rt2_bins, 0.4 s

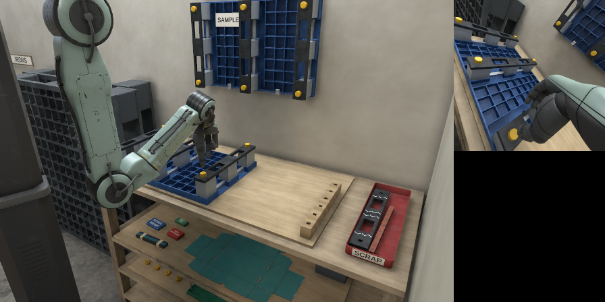R 440 135 964, 0 0 -100, 62 78 0, 52, tips 19 21 149, 31 92 150, 9 91 150, -13 48 80. Base. Camera -75 -790 1447, 51 76 -40, 83 -56 -3

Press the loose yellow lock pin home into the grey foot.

0 127 128 132 128 128 128 140 128 128 128 128 128 128 128 128 128 128 128 128 128 128 128
